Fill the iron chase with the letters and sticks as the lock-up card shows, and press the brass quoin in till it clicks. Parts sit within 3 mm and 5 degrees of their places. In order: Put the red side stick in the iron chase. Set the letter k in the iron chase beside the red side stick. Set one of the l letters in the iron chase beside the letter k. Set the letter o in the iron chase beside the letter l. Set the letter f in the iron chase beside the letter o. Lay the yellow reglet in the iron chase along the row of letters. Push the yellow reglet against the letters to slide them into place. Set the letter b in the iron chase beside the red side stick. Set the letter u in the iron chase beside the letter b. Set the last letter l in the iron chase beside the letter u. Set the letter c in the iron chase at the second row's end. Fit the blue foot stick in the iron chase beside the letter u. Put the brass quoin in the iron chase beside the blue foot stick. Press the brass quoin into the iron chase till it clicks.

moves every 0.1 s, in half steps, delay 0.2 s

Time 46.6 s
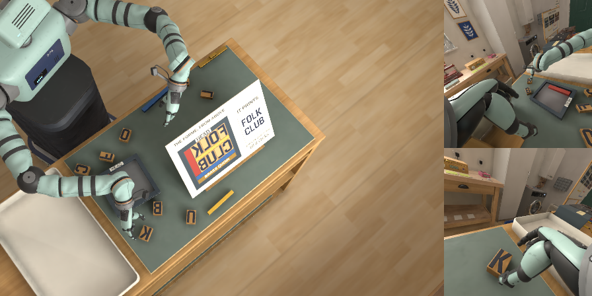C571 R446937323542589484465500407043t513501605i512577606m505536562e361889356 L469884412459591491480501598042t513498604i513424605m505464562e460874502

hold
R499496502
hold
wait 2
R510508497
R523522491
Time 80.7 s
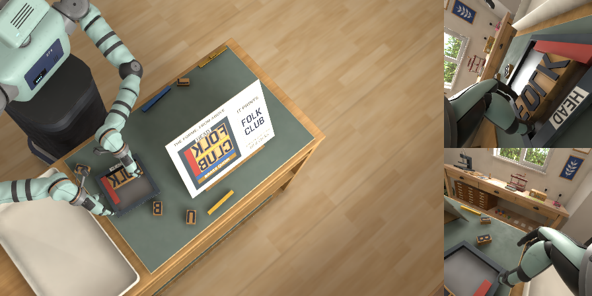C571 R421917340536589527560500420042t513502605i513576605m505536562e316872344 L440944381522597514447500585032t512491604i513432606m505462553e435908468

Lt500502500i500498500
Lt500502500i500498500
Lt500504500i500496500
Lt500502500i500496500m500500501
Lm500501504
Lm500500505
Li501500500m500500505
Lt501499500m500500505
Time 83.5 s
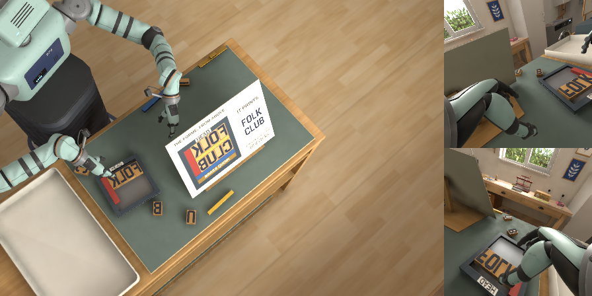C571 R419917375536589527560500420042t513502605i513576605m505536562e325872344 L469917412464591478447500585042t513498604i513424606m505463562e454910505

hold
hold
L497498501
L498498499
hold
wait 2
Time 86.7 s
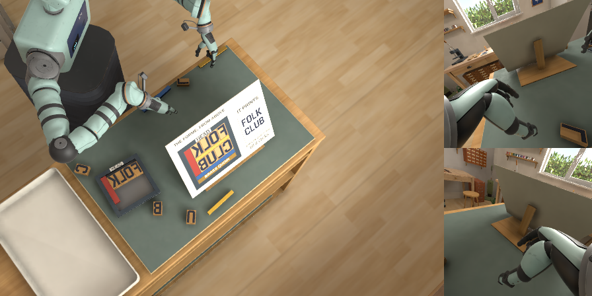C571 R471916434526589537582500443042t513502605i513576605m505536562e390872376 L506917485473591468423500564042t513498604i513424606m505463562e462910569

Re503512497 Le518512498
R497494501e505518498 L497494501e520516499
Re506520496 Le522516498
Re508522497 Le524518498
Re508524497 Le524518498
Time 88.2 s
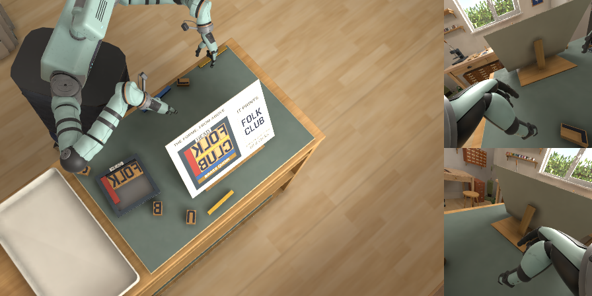C571 R471916434526589537582500443042t513502605i513576605m505536562e394890373 L506917485473591468423500564042t513498604i513424606m505463562e480923569

R499500502e511514500 Le508510497
Re509514499 L497498501
hold
hold
hold
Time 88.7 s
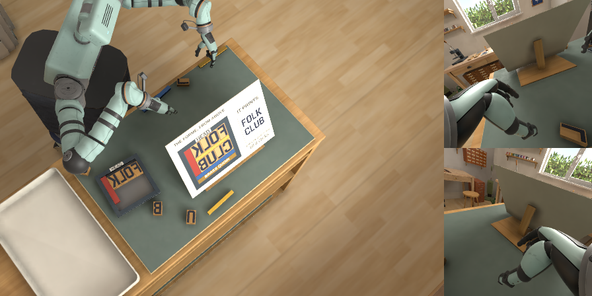C571 R470916434526589537582500443042t513502605i513576605m505536562e395894373 L505917485473591468423500564042t513498604i513424606m505463562e482925569

hold
hold
R498494478488502508500t500505500i500495500
R494490453477504517500t500510500i500489500
R485486428468504522500t500511500i500488500
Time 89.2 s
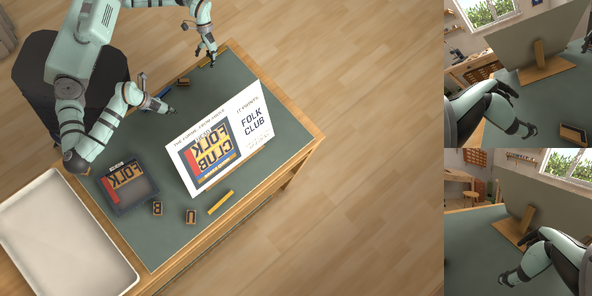C571 R470916434525590536582500442042t513502605i513576605m505536562e395893373 L505917485473591468423500564042t513498604i513424606m505463562e482925569

R475486409461504528500t500510500i500488500
R467488402461506528500t500508500i500495500
R463490400465506525500t500508500i500495500
R459492399469506525500t500502499i500493499
R459494399472506522500t502518495i503477493m500500498
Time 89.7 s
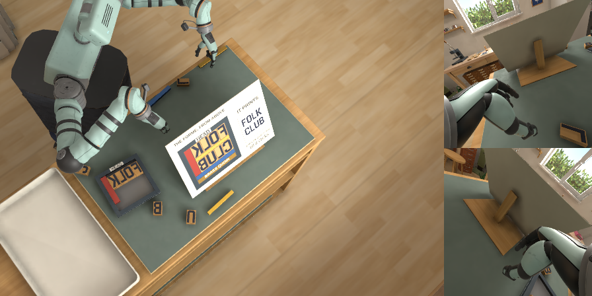C571 R464914410504600505579500439021t513515605i513562605m505536562e391891373 L505917485473591468423500564042t513498604i513424606m505463562e482925569

R459498399477506517500t500503500i500498500m500501500
R459502399482506514500t501515497i502489497m500500499
R463504396487506512500t499494502i498511503m500500501
R467508395491506507500t499495501
R478514395498508499500
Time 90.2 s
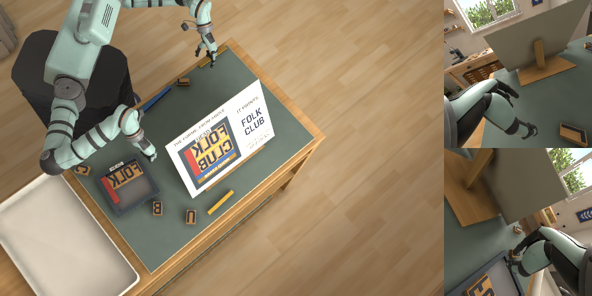C571 R453914381487598485576501435003t513528603i514549603m505537561e377892372 L505917485473591468423500564042t513498604i513424606m505463562e482925569

R491520394505508493500
R513528398514506486500i500501500
R536534405519506477500
R560536422524508471500
R580536443527506468500
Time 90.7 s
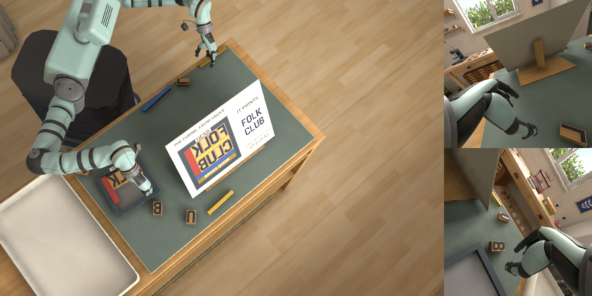C571 R452921352491599493572502430014t512521604i513558605m505536562e366893372 L505917485473591468423500564042t513498604i513424606m505463562e482925569

R593534465527506468500
R600532480525506467500e574520492
R604528490523504468500e579522496
R605524499520504471500e584530500
R605524506519504473500e588532506
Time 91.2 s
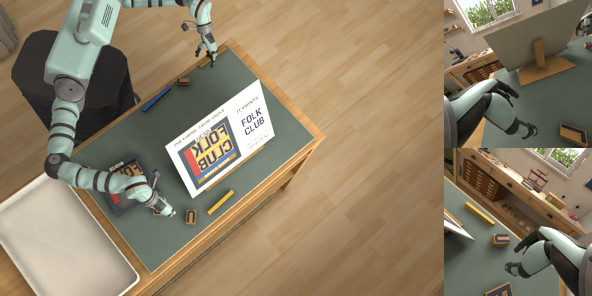C571 R477931340518597519568502427014t512521604i513558605m505536562e379897370 L506917485473591468423500564042t513498604i513424606m505463562e482925569

R605524510518504475500
R602518513517504479500
R592516516514504480500
R573514515510504485500
R551508511507502488500
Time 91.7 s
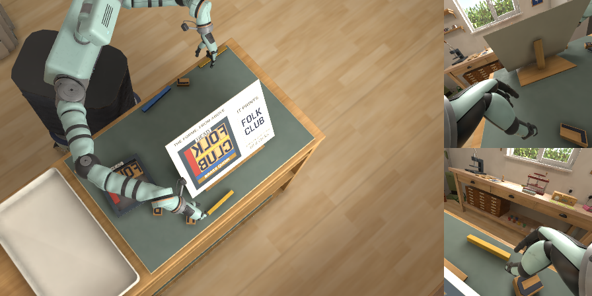C571 R506937342538586535566501425014t512521604i513558605m505536562e403905372 L506917485473591468423500564042t513498604i513424606m505463562e482925569

R529502509
hold
hold
hold
hold
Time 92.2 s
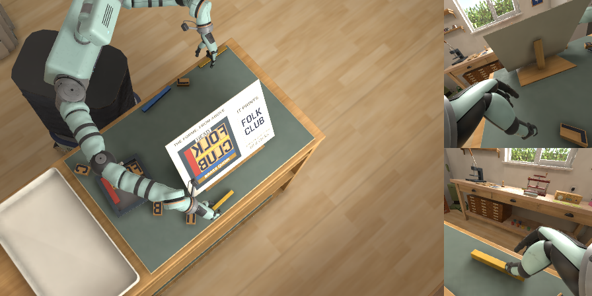C571 R516940343544581539566500425014t512521604i513558605m505536562e414910377 L505917485473591468423500564042t513498604i513424606m505463562e482925569

hold
hold
R497494507
hold
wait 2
R509504521
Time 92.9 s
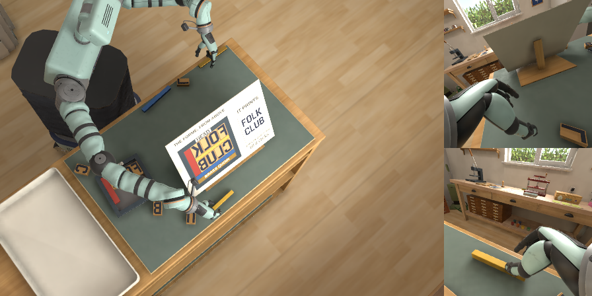C571 R516939343544581538566500424014t512521604i513558605m505536562e414910377 L505917485473591468423500564042t513498604i513424606m505463562e482925569

R521514536500498500500
R520522531500496500500
R515526523
R507522515
R499516508t500503500i500498500
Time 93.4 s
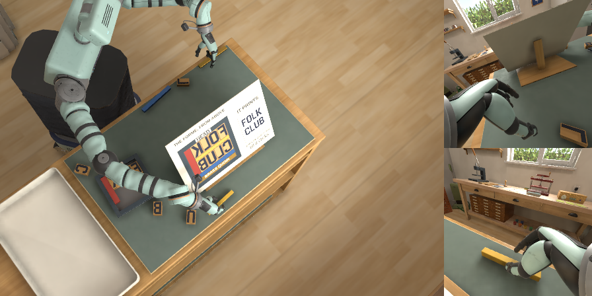C571 R520944349544581539567500426014t512521604i513558605m505536562e416912378 L506917485473591468423500564042t513498604i513424606m505463562e482925569

R496508505t500505500i500492500
R497502503i500491500
Rt500504500i500495500
Rt500504500i500496500
Rt500504500i500498500
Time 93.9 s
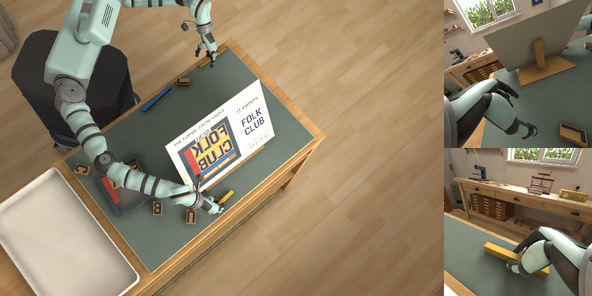C571 R521948350544581539567500426006t512525604i513551605m505536562e416914378 L505917485473591468423500564042t513498604i513424606m505463562e482925569

Rt500504500
R497492503t501504499i501495498 L495494502
R497472503t501510497i502488496m500500498 L480480507500502500500
R496448505t502515494i503484493m500500497 L461462513500506500500
R494428511 L437444519500508500500
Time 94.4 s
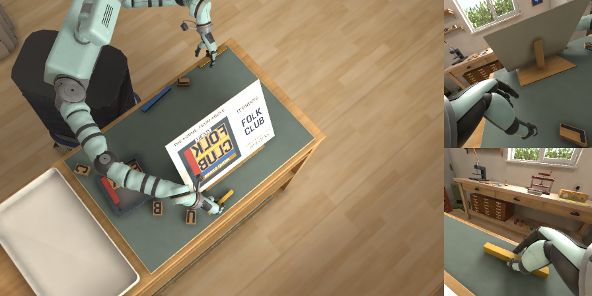C571 R521947350543581539567500426003t513527605i513549605m505536562e417914378 L505916485473591468424499564042t513498604i513424606m505463562e482925569

R490416520500498500500t502516494i503484494m500500497 L421432523500510500500
R485408535500496500500m500500497e491456501 L411432526497512501500e494452515
R478402547500496500500i502485494e481450499 L409438525499512502500e494458517
R477400555500496500500m500500497 L409450525500512500500e492458516
R477400555500496500500 L414460523499512502500e492466516
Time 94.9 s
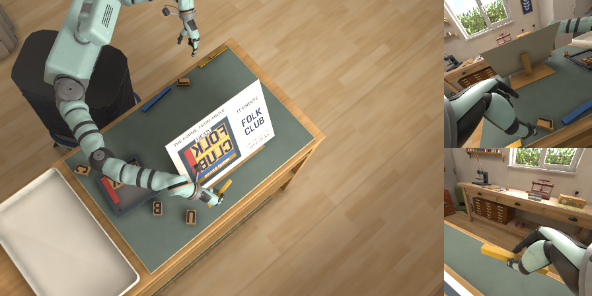C571 R519926355543581540568500427001t513528604i515548605m505536558e414905378 L485901490470591470429500571042t513498604i513424606m505463562e481913574

R476400557500494500500 L431472519499510502500
R476400557500494500500m500500498 L449480515499508502500
R477404560500494500500 L470488510
R474406563500494500500
R472408567502494501500m500501499
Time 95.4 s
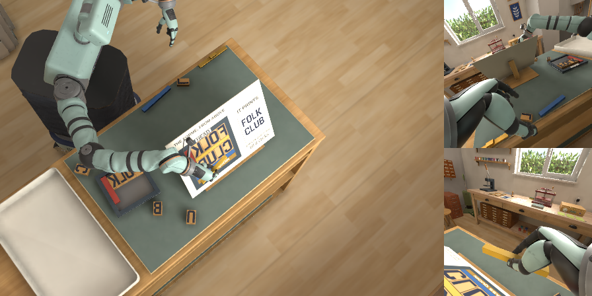C571 R513899370542581541571500430002t512528604i513548605m506537555e409893378 L467893495468591472435501576042t513498604i513424606m505463562e479904579

R472410568502494501500
R470416572500494500500
R468422578500494500500e500460522
R465430585500492500500
R461438590500492500500
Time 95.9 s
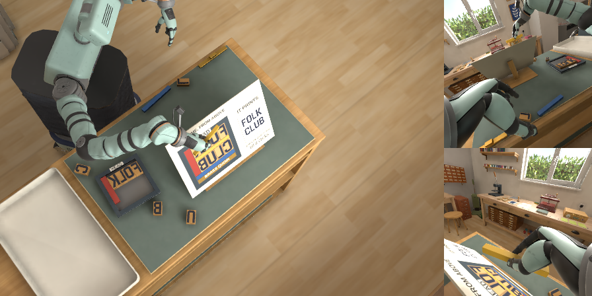C571 R505876389539581544575500433002t512528604i513548605m506538553e408883382 L466893495468590472436500577042t513498604i513424606m505463562e479903579

R459452596500492500500
R460468598500492500500
R461482596502492501500
R464490589502492501500
R470496572499492502500
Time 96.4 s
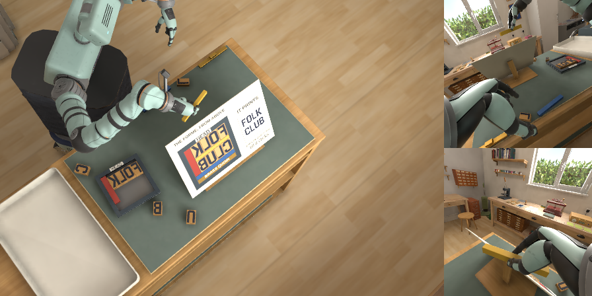C571 R495863414537581546579499438002t512528604i513548605m506538553e405874386 L466893495467590472436500577042t513498604i513424606m505463562e479903579

R478500552
R487500527502496501500
hold
hold
hold
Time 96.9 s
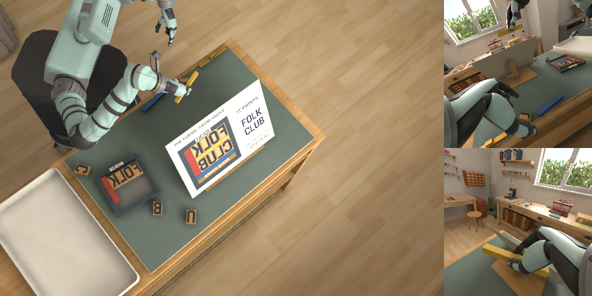C571 R489863429534581548582500442002t512528604i513548605m506538553e404872387 L466893496468590472436500577042t513498604i513424606m505463562e479903579

hold
hold
hold
R498498499 L499496502
hold
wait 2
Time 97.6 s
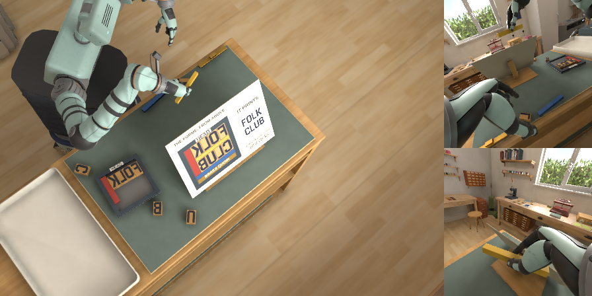C571 R489863428534581548582500443002t512528604i513548605m506538553e404872387 L467893496468590472436500577042t513498604i513424606m505463562e479903579

R495490502 L495492502e495492507
R490476503e501484503 L492478503501500498500e480460524
R488460504499500497500e499470504 L490462503e467434537
R488448504e497458507 L490450503e462424533
R493442502e501454513 L494444504e465426525
R500448500e504458512 L499448502e472436517
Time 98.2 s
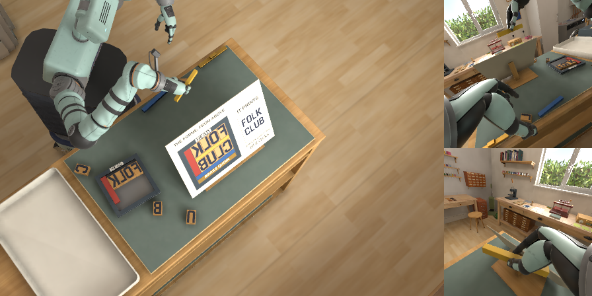C571 R488858429534581548582499443002t512528604i513548605m506538553e403868387 L466889496468591473436500577042t513498604i513424606m505463562e474894584

R503456499e501460509 L503454499498500499500e477446510
R502460501e497458507 L503460499e479450509
R500458500e496458509 L499456502e479448509
R497460501e499462508 L497458501e481452506
R499464502e502466507 L497464501500500500500e484456502
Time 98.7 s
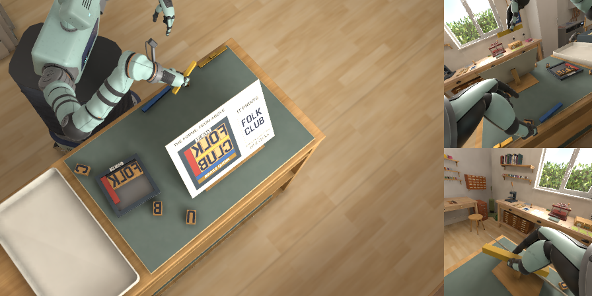C571 R488845429534581548582499443002t512528604i513548605m506538553e402855390 L466875496468591472436501577042t513498604i513424606m505463562e466875589

R503462499e501464509 L502462501e484454502
R503468499e503468508 L504466500e486458503
R504480500e503476503 L503478499502500501500e488464504
R504494500499502502500e506486502 L502492501e490480503
Re508502501
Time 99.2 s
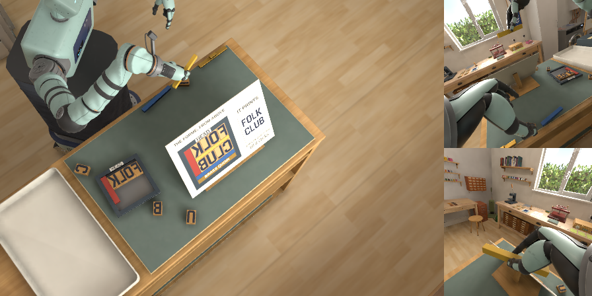C571 R488835429534581548582499443002t512528604i513548605m506538553e401845392 L466865496468591472436501577042t513498604i513424606m505463562e461862591

R498498499500500500500
L498496499
hold
B500500499
B502500490
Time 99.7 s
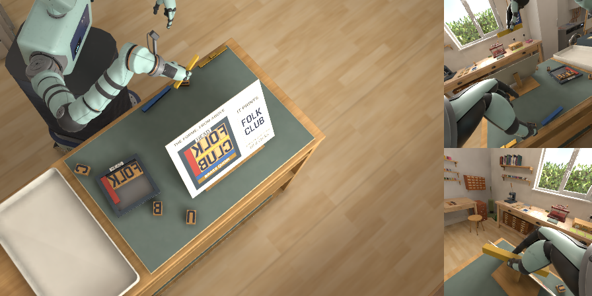C571 R490835428534581548582500442002t512528604i513548605m506538553e402844392 L467865496468591473436500577042t513498604i513424606m505463562e460859591

B505499474
B509498458
B511497446
B512496439
Rt504516495m500500499 B513496438
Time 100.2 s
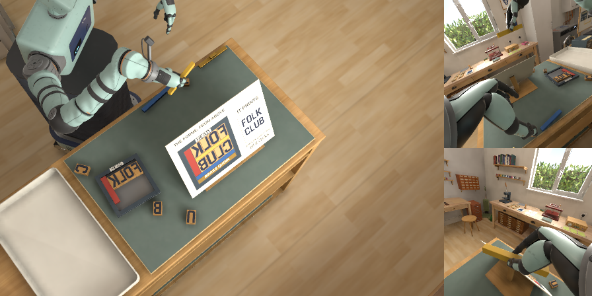C571 R484834419538581545577499436002t512528604i513548605m506538553e395844388 L467864488466591475442500581042t513498604i513424606m505463562e468859583

B512497443
B509497454
R496494509 B506498469
B503499485
R499494508500500500500t501515494 B503499488
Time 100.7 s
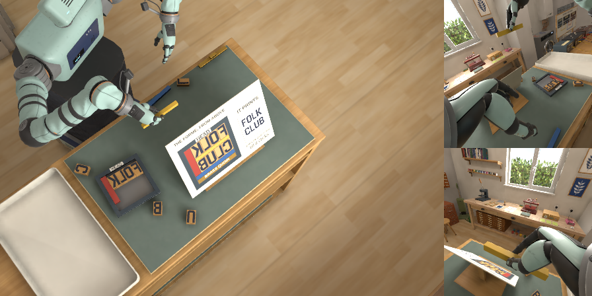C571 R468835389546581536562500421002t514528604i513548605m506538553e374844380 L466864460461591484461500592042t513498604i513424606m505463562e487859554

B508498476
L500498500499500502500 B513496459
B517494447
L500500489 B519494440
B520494438
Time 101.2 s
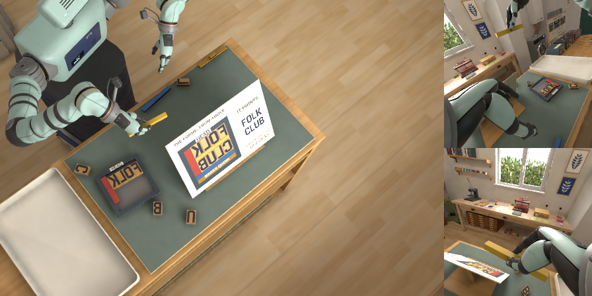C571 R459834379550581531554499416002t515528604i513548605m506538552e365844377 L464864450460591487470501595042t513498604i513424606m505463562e494859539

R492494505 B518494443
B515495453
Rt500516495 B510497468
B504499485
hold
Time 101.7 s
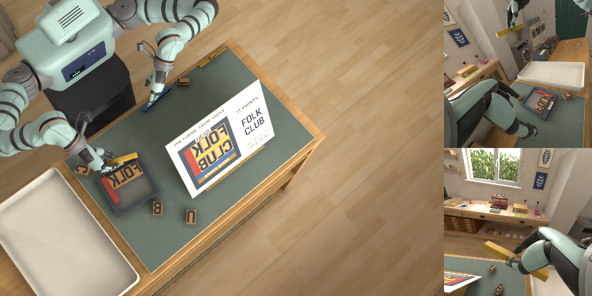C571 R436835352555581520534500406002t515528604i513548605m506538552e344844372 L456864420458590496491500600042t513498604i513424606m505463562e505859504

hold
hold
Rt501515495
hold
Rt500514495i502486495
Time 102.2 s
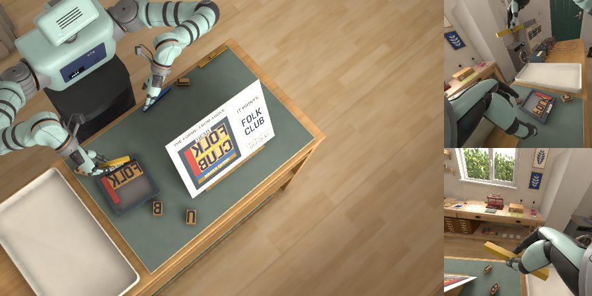C571 R433834351556581518532500405002t514528604i513548605m506538552e341844372 L455864418458590497494500600042t513498604i513424606m505463562e506859499

Ri502487495
hold
Rt500512496
R499500504i502488495
R500524504500498500500t501511496
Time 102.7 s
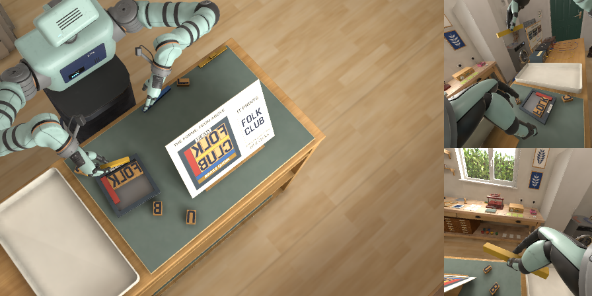C571 R433834350556581519532500405002t513528604i513548605m506538552e341844372 L455864418457590497494500600042t513498604i513424606m505463562e506859499

R501552509500496500500
R499582513501494498500t502514495i503486494
R500604517501492498500t502516495i503485494
R502612518500492500500
R504616519502492501500
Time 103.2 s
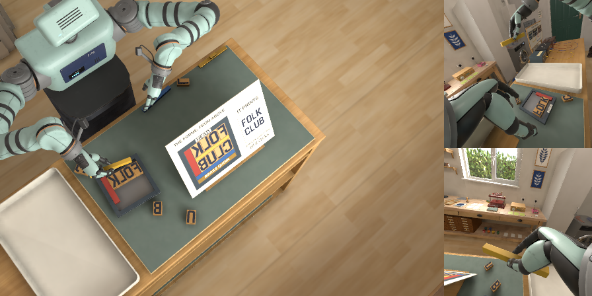C571 R434846352556581520534500406002t512528604i514548605m506538552e336849370 L455864418457590497494500600042t513498604i513424606m505463562e506859499

R504616519503490499500
R503616520501490498500
R503614520500492500500
R504614519502492501500
R504616519503492499500t504515495
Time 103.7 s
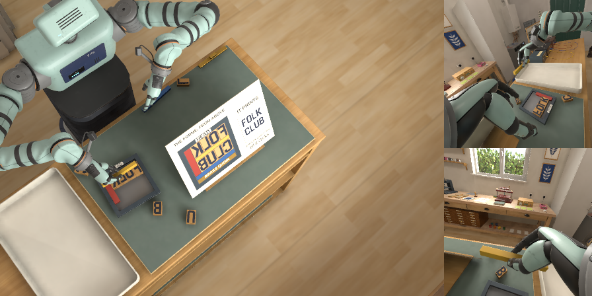C571 R435879357555580525542499409002t512529604i516548605m506538552e328863366 L455864418457590497494500600042t513498604i513424606m505463562e506859499

R504616519501492498500
R502616518500492500500
R502616518500492500500
R502608516501492498500e505560498
R502598516501494498500e511556500
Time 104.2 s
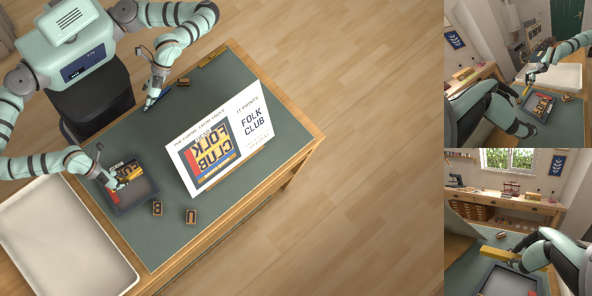C571 R436912361553580530549500413002t512529604i516548605m506538552e327879364 L455864418458590497494500600042t513498604i513424606m505463562e506859499

R501580513500496500500
R500558511500496500500t504514495i500486494
R501530509
R499508504
Rt503516494
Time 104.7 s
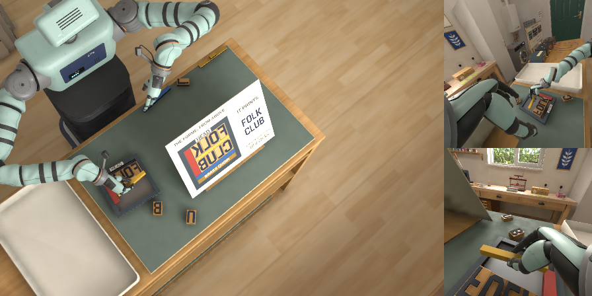C571 R437937365552579533554500416002t513528604i515548605m506538552e328893364 L455864418458590497494500600042t513498604i513424606m505463562e506859499

hold
hold
hold
hold
R500496500
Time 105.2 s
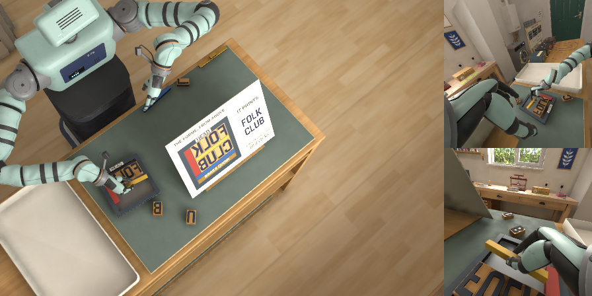C571 R437939365552579533554500416002t515529604i513548605m506538552e328894364 L455864418458590497494500600042t513498604i513424606m505463562e506859499

Rt500515495i503484494
hold
hold
R500508500497492503500
R503520499493484506500t500514495i502486494
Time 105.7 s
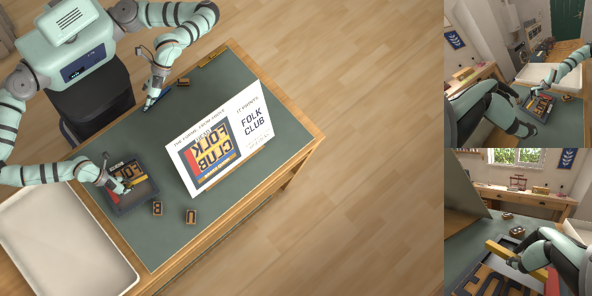C571 R437939365552579533554500416002t515529604i514548605m506538552e328894364 L455864418457590497494500600042t513498604i513424606m505463562e506859499

R499514497494488504500t500512496i501487495
R493504497497496503500t500511496i501489495
R492502499499500504500i501489496
R497504501498500506500
R499506502496500505500t500514495i503486494
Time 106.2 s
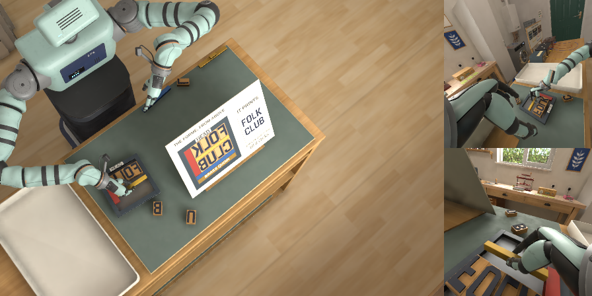C571 R437942364546582534560499420002t514528604i513548605m506538552e329894364 L455864418457590497494500600042t513498604i513424606m505463562e506859499

R499508502496500505500t500515495i503484494
R501508503496500505500i502483493
R501506503t500512496i500487495
Rt501504499i500496499
Rt502500500i502501500
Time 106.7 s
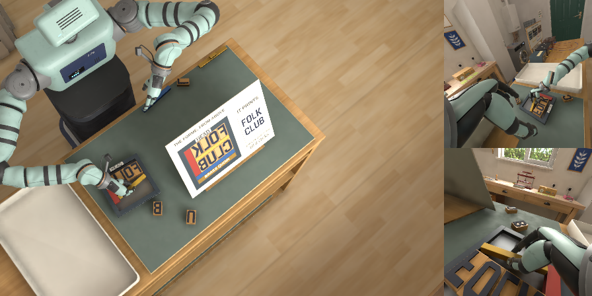C571 R437945364542585532560500420002t513529604i515548606m506538552e331894364 L455864418458590497494500600042t513498604i513424606m505463562e506859499

Rt502499500i501502500
Rt501498500i500502500
Rt501497500i500502500
Ri500502500
Rt500498500i500502500
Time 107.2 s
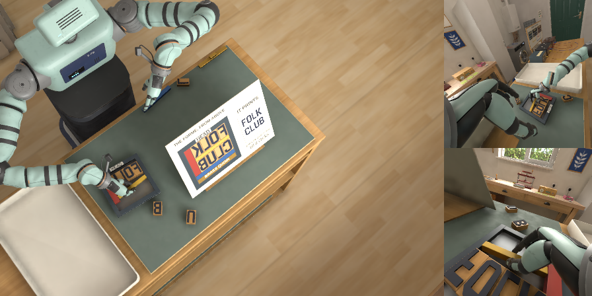C571 R437945364542585532560500420005t515527604i515551606m506538552e331895364 L455864418458590497494500600042t513498604i513424606m505463562e506859499

Rt499500500i499502500m500499505
Rm500499507
R499496502502500501500t498498500i498503500m500499507
R499482504515500512500t499493500i499508500m500500505
R495470507529500524500t499487500i499513500m500500502
